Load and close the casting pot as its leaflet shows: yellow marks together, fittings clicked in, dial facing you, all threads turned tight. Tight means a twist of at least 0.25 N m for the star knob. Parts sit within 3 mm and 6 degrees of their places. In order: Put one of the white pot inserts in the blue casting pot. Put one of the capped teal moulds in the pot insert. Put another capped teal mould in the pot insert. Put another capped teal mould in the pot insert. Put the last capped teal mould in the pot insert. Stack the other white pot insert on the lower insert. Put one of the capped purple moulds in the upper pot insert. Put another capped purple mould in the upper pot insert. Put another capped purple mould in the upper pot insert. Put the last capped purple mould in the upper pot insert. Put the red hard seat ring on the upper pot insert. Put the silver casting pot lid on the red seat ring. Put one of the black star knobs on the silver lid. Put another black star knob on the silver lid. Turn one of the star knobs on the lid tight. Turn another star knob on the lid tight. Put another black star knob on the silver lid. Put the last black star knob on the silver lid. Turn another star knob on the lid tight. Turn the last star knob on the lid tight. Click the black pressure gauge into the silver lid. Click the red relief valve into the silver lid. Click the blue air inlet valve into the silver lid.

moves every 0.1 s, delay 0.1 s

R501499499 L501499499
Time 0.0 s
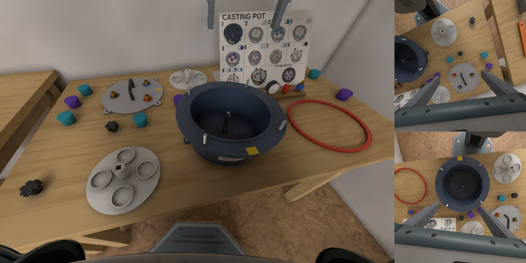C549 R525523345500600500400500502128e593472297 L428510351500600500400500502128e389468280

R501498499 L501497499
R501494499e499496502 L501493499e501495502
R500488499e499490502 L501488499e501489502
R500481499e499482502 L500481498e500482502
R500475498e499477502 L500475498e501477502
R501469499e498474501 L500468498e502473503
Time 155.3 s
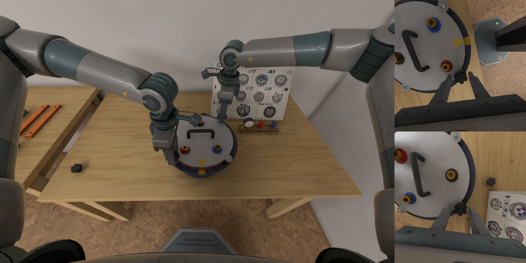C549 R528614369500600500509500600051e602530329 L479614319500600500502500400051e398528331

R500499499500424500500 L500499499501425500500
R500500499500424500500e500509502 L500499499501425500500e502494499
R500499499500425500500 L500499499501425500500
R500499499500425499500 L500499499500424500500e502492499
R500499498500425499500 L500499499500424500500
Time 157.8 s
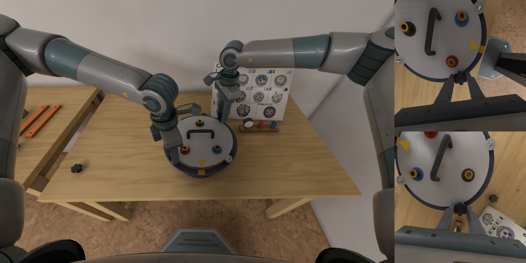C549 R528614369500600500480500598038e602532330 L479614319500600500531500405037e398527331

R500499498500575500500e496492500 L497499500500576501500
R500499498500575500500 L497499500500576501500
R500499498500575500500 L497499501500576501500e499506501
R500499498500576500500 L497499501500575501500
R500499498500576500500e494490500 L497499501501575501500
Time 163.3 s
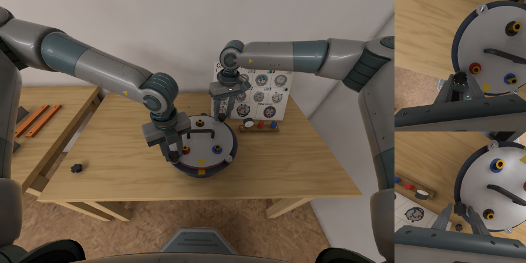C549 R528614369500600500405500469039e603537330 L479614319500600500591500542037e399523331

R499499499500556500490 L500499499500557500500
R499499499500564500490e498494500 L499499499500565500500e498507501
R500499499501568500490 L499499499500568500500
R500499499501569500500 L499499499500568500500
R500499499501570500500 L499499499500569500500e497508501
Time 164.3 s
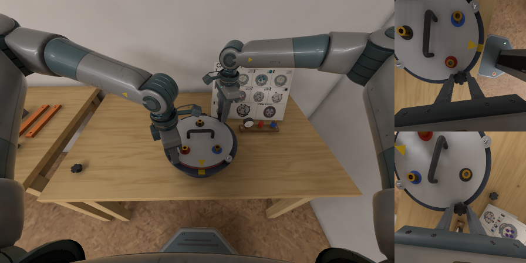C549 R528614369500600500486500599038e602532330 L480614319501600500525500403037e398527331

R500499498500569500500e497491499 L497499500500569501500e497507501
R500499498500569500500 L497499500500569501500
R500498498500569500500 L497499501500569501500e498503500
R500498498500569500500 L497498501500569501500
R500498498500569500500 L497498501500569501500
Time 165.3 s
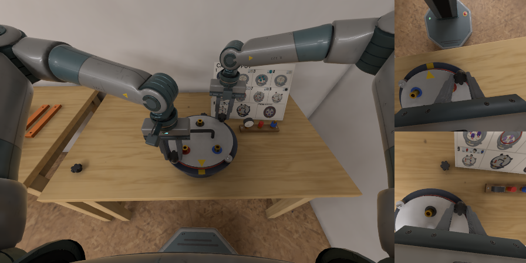C549 R528614369500600500598500480037e600524329 L479614318500600499400500509037e397532332

R499498498500567500500e493488499 L499498502501566500500e499505501
R499498498500555500500 L500498502501554499500
R499498498500540500500 L500498502501540499500
R499498498500523500500 L500498502501524499500
R499498498500512500500
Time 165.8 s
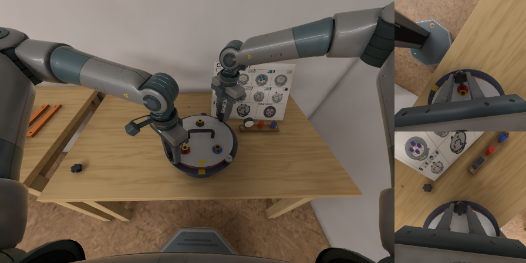C549 R528614369500600500557500418037e598520328 L479614318499600499433500574037e397533332

hold
hold
hold
R499498498500502500515 L500498501501502500515
hold
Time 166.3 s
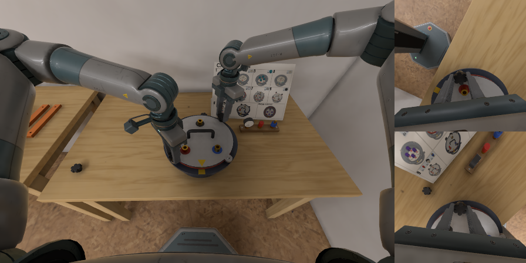C549 R528614369501600500552500415037e598519328 L479614318500600499438500578038e397534332

hold
hold
hold
hold
R500486500500497501500 L498481500500496500500
R499473502500492501500 L492464500500489500500e488475489
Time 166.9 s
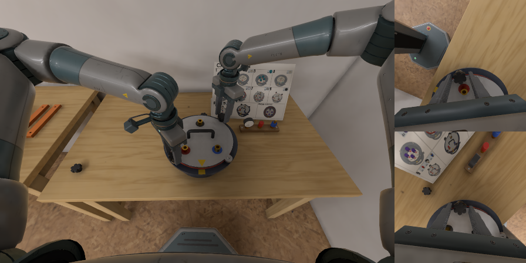C549 R528614369501600500551500414052e598519328 L479614319500600500439500579052e397534332

R496467508500479500500 L473458502500476500500e467471477
R492472514500466500500 L453466502500464500500e447479465
R488483521500456499500 L435483504500455500500e431496456
R486492526500452500510 L426498505500452500510e426508449
R485498529500451500500 L423510505500450500500e427516444
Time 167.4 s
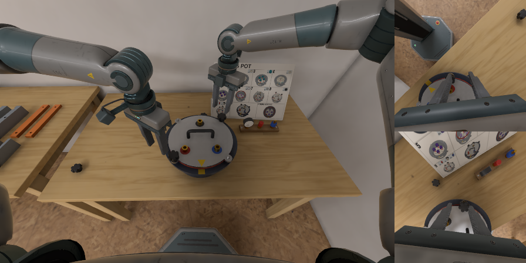C549 R526604374500600500579500439053e596518328 L464602320500600500413500549052e383526323

R486502529500450500500 L424517504500450500500e433521441
R486505528501450500500 L425520503500450500500e437523437
R486508527501450500500 L426521503500450501500
R487512527501450500500 L426522502500450501500
R488516526501450500500 L426523502500450501500
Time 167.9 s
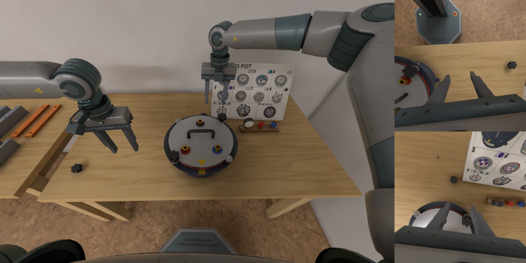C549 R520606386500600499600500503062e588525333 L434609323501600500402501482062e356534299

R489518524501450500500 L425523502500450501500
R490521522500450500500 L426523501500450501500
R491523520500450500500 L426522500500450501500
R491524519500451500500 L426523500500450501500
R492526518501451501500 L426523499500451501500
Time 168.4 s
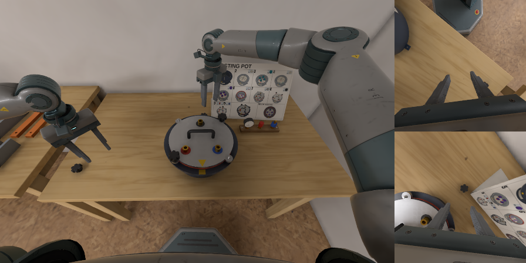C549 R516614395500600499575500566062e578535338 L404619324501600499437500423062e340545272

R493527517501451501500 L426524500500451501500
R493527516501450501500 L427527499501456501500
R494528515501450500500 L431532499501462501500
R493529514501452500500 L446536498501475501500
R494530513501457500500 L464536498
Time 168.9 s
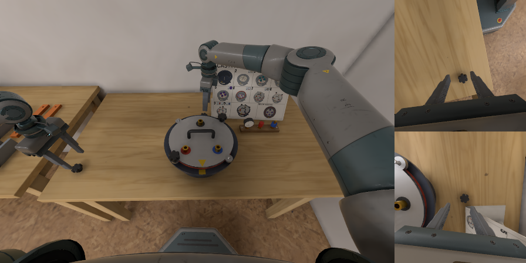C549 R512625403500600499516501599062e570545340 L375630324501600500494500400062e335551251

R495534511501470500500 L482526498
R497535508 L493514499
R499526504
R500514501500498500500
hold
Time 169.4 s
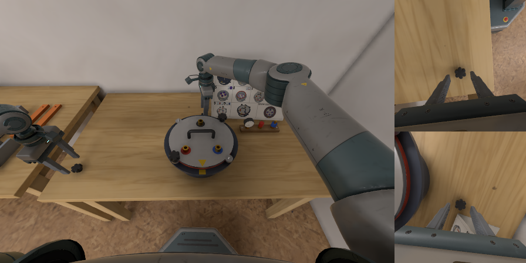C549 R511638406500600500484500599062e563555340 L368639323501600500501500400062e334553247

hold
hold
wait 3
R502499499 L502498500
hold
hold
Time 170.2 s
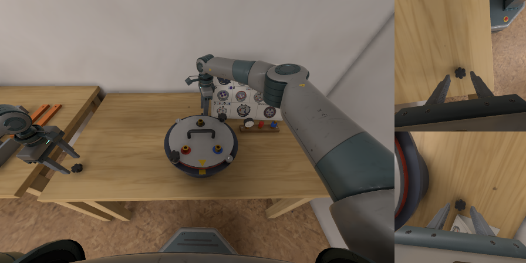C549 R511639407500600500483500599062e562556340 L369639324500600500501500400062e334553247

hold
R501499498
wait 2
R501508498 L502509498
R501518498 L503518498
R501525498 L503525497
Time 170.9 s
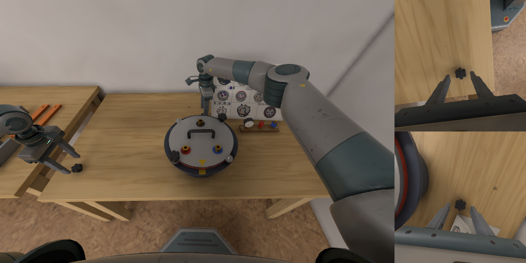C549 R511640407500600500483500599062e562556340 L369640324500600500501500400062e334553247

R501525499 L502524498
R501516499501499500500 L501516498
hold
hold
R501499499500500500460 L501499499500499500460
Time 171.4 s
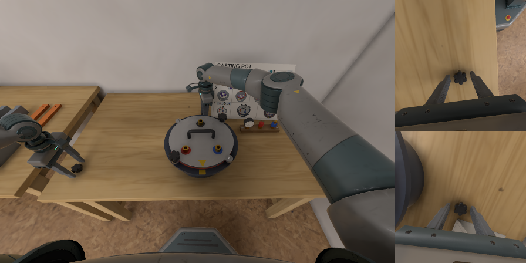C549 R511648406500600500482500598062e561561340 L369647323500600500501500400062e335554249

R501499499500500500460 L501499499500499500460
R500499499500500500460 L501499500500500500460
R501499499500500500463 L501499500500500500463
R501499499
L501499499
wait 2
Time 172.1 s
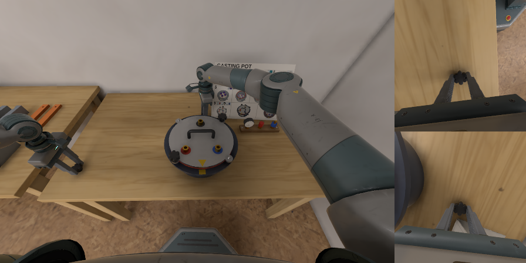C549 R511648406500600500482500598037e561561340 L369648323500600500501500400037e335554250

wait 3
R501483497500496500500 L505485501500494500500
R502467495500490500500 L511471504500486500500
R503448489500477501500e519465501 L526460510500474500500
R505439481500465501500 L540458515500463500500
R507434474500456500500 L553463520500455500500
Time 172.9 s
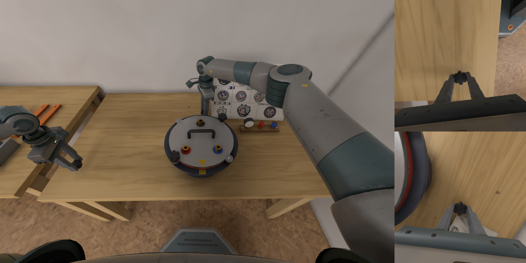C549 R511637405500600500469500595037e564556340 L374639325501600501518500402037e335553250

R508434469499453500500 L558468523500452500500
R508435465499451500500 L561473524500451500500
R509437462499451500500 L562475525500451500500
R510442456499451500500 L563476525500450500500
R512448449499451499500 L564476525500450500500e529469566
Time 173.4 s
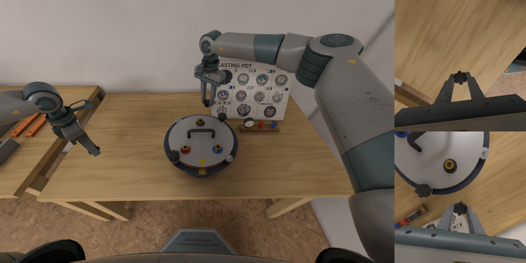C549 R514611393500600501417499556037e578538338 L396627335500600500575500434037e339550269

R513456442499451499500 L563476525500450500500e533464564
R514462438499451500500 L563475525500450500500
R515470434498451500500 L562476524500450500500
R515475432498450500500 L563476524501450500500
R516481429499450499500e533492486 L563476525501450500500
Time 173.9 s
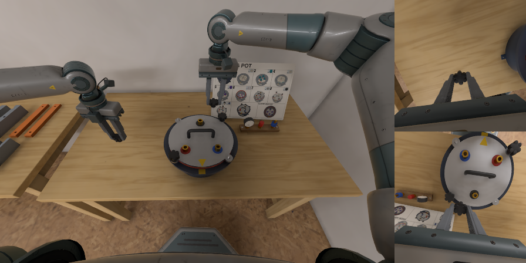C549 R518595370500600501400500492037e594528332 L421618345500600500600500496037e351539294

R516486428499450499500e532494486 L563477525501450500500
R517492427499451499500e530498487 L563477525500450500500
R516498427498451500500e527503488 L563477524500451500500
R516507428498451500500e524509490 L563477525500451500500
R516515430498452500500e521513492 L563476525501451500500
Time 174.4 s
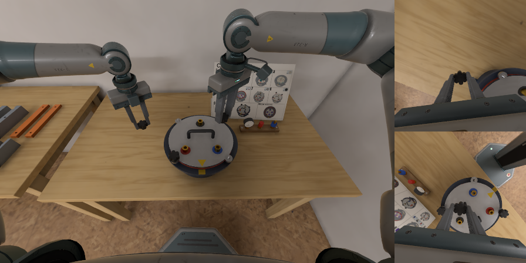C549 R524592342500600501427501431037e607526326 L446610355499600499579501561037e370532314

R515526436499461500500 L563476525501450500500
R512535444499472500500 L563478524501452500500
R508536461499484500500 L561487523501462499500
R504532477 L556497522501474499500
R502524490 L539510516
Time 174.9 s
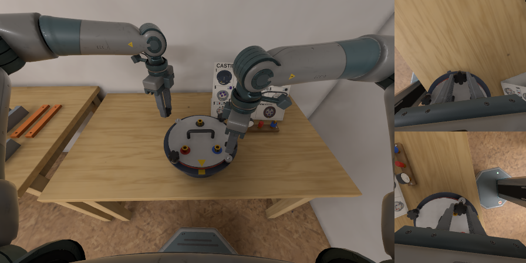C549 R529603320500600501464500407037e613533324 L470602366499600499528501596037e392525328

R500517496 L522518509501494500500
R499510498 L508520502
L502516499
hold
L499504499
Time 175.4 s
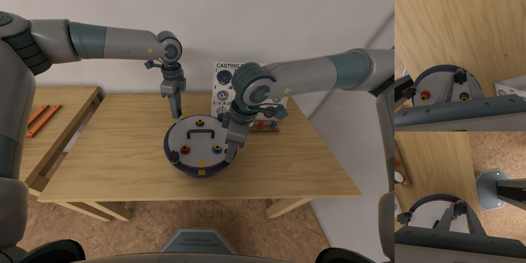C549 R529609319500600500465500406037e613538325 L478608369499600500520500598037e402527333

hold
L500500499
hold
R500499499
hold
hold
R499499500 L499499499
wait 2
L499499498
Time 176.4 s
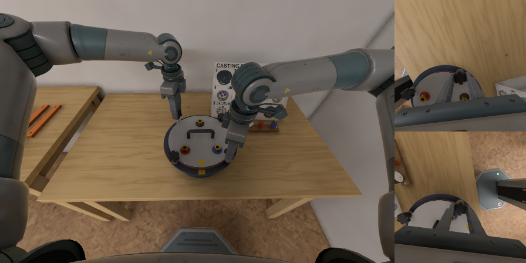C549 R529609319500600500465500406037e613538325 L478609369499600500521500598037e402528333

hold
hold
hold
R500504499 L500503499
R500508499 L501507499
R500510499 L501510499
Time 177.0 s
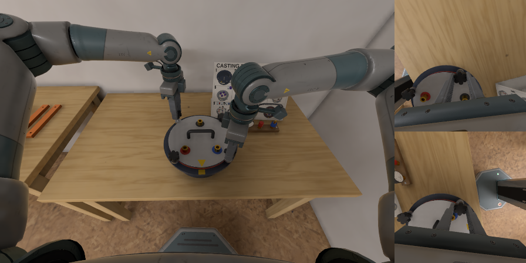C549 R529609319500600500465500406037e613538325 L478609369499600500521500598037e402528333

R500510499 L501509500
R500509499 L500508500e501503501
R500508499 L499507499
R500505499
hold
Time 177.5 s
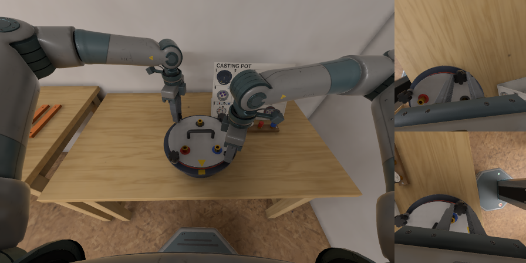C549 R529613319500600499465499406037e613541325 L478613369499600499521501598037e403530334

hold
R500503499500513500500e499500500 L500503499501512499500
R500503499500527500500 L500503499501526499500
R500503499500546500500 L500503499500545499500
R500503499500559500500e500498499 L500503499500560500500
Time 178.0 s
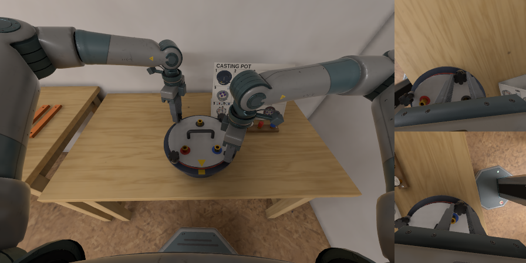C549 R529614320500600500456500410037e613541326 L478614369499600499530501595037e403530334

R500503499500568500500 L500502499500569499500
R500503498500573500500 L499502499500573499500e498511501
R500503498500574500500 L499502499500574499500
R500503498500575500500 L499502499500574499500
R500503498500574500500e499498500 L499502499500574499500
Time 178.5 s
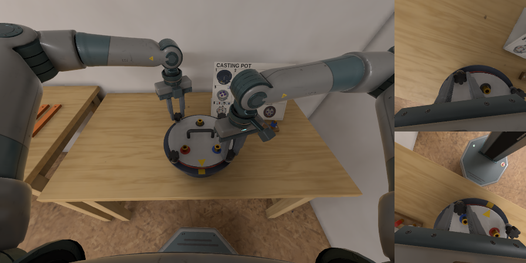C549 R529613320500600500403500478037e613538325 L478613369499600500593501537037e402533335

R499503498500574500500 L499502499500574499500
R499503498500574500500 L499502499500575500500
R499503498499575500500e499498501 L499502499500575500500e499508500
R499503498499575500500 L498502499499575500500
R499503498499575500500 L498502499499575500500
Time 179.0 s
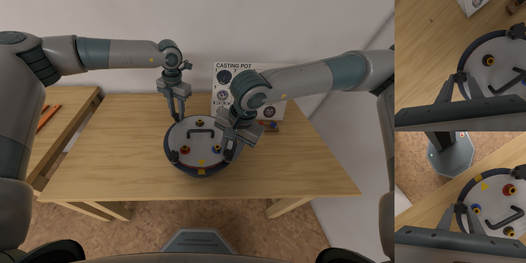C549 R529613320500600500430500571037e613537325 L478613369500600501580501440037e401536335

R499503498500574500500e500497500 L498502499499574500500
R499503499500574500500 L498502499500574500500
R499503499500574500500 L498502499500574500500e500507501
R499503499499575500500 L498502499500575500500
R499503499500575501500 L498502500500575501500
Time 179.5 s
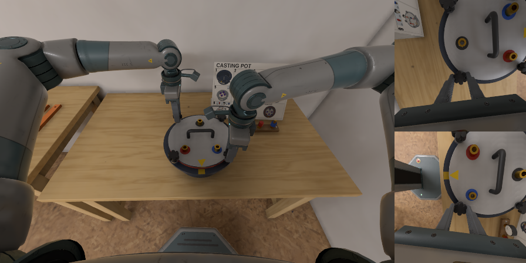C549 R529613320500600500523500597037e612535326 L479613369501600501491501400037e400539335

R499503499500575501500e500498499 L498502500500575501500
R499503499500575501500 L498502500500574501500
R499503499500574501500 L498502500500574500500
R499503499500574501500e500498500 L498502500500574501500e503505500
R499503499500574501500 L498502500500574501500
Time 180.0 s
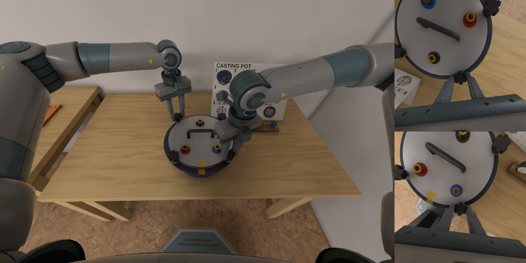C549 R529613320500600500595500530037e612533325 L479613369501600500410501456037e400541335

R499502499500575501500 L498502500500575501500
R499502499500575500500e499497500 L498502500500575500500
R499502499500575500500 L499502500500575500500
R499502499500571500500 L499502500501571500500
R500502499500552500500 L499502500501552500500e502502501
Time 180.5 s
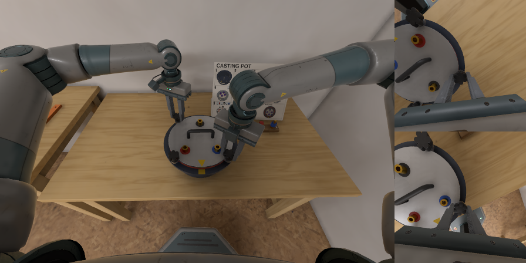C549 R529613319500600500576500435037e612531325 L478613369501600499416501554037e400543335

R500502499500530500500
hold
hold
hold
hold
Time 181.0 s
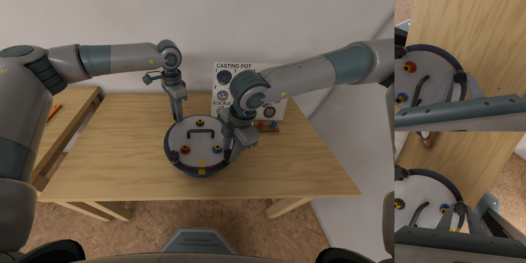C549 R529613319500600500540500408037e612531325 L478614369500600499447501585037e400543335

R500502499500488500514e501500500 L499502500500488500514
R500502499500474500500 L500502500500474500500
R500502499500454500500 L500501500501454500500
R500500499501440500500 L500498499501440501500
R500499498501431501500e501507500 L500498499501430501500
